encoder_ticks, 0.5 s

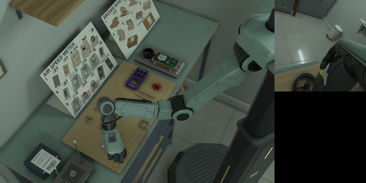R joints -68 31 79 39 -109 -83, 171 548 841, 1 0 -100, -96 27 -1, 9, tips 22 37 128, 24 76 130, 8 52 89, -13 48 80. Torso joints 612. Base. Camera -491 780 2288, 52 -27 -81, -47 -88 -1
1270,2395,2942,2486,811,1104,9,22,37,128,24,76,130,8,52,89,-13,48,80,612,0,0,2048

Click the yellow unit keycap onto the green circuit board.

1218,2498,2712,2467,839,924,9,22,37,128,24,76,130,8,52,89,-13,48,79,612,0,0,2048
